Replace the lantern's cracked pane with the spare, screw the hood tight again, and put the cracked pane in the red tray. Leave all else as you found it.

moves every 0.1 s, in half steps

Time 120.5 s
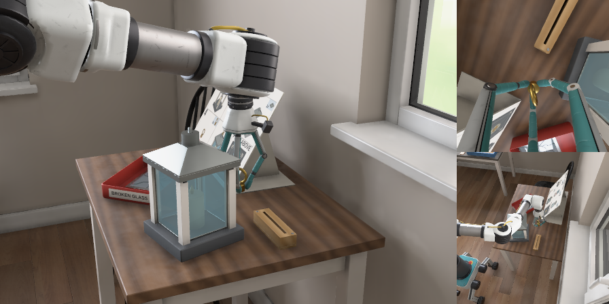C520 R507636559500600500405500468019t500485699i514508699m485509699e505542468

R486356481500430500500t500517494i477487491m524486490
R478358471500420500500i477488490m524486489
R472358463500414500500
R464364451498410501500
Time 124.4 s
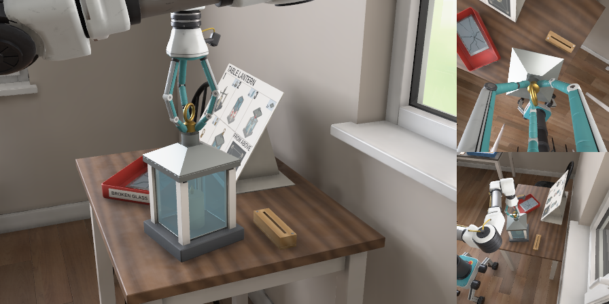C520 R480586525500600500531500405019t500486698i513509698m486509699e519503442

R499500496500586500500
R499500496500620500500
R499500496500632500500i475492490m525486489
R499500496500638500500
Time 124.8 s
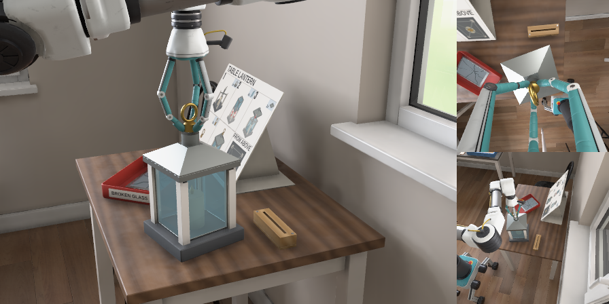C520 R480586525500600500468500405019t500486698i514508698m487510699e519502442

R499500496500638500500
R499500496500638500500i474493490
R498500494500638500500
R498498494500638500500m523486490
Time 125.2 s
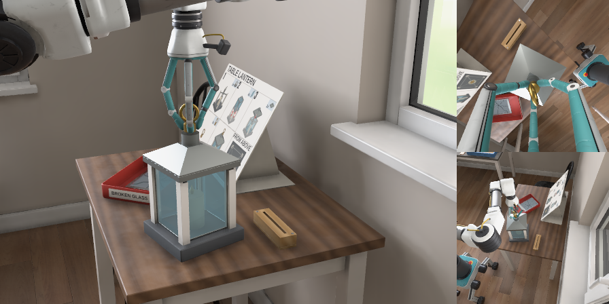C520 R480586524500600500411500455019t500486698i514508698m487510699e519501442

R498498494500638500500
R496498495500638500500i473493490e501502497
R496498495500638500500
R497498497500638500500
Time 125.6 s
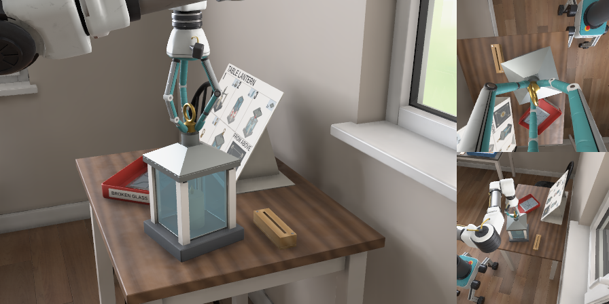C520 R480586524500600500405500531019t500486698i513509699m486510699e519501441

R495498497500638500500
R495498497500638500500
R495498497500638500500
R495498497500636500500
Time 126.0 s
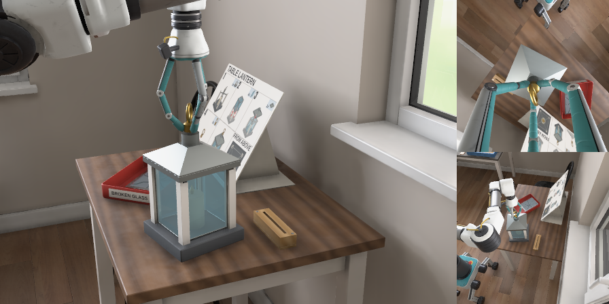C520 R480586524500600500446500584019t500486698i513509698m486510699e519500441

R496498499500636500500
R496496499500636500500
R496496499500638500500
R496496499500638500500
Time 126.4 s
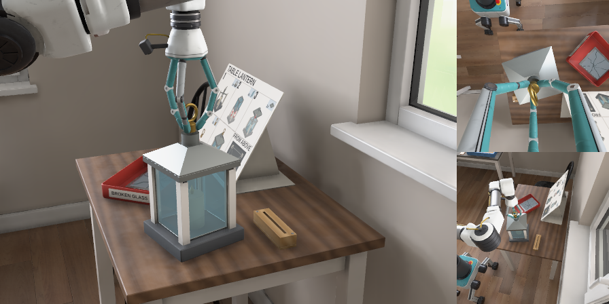C520 R479586524500600500530500595019t500486698i513509698m486510699e519499442

R497496499500638500500i473494490m524486490
R498496501500636500500e500502500
R498496501500636500500
R498496501500636500500
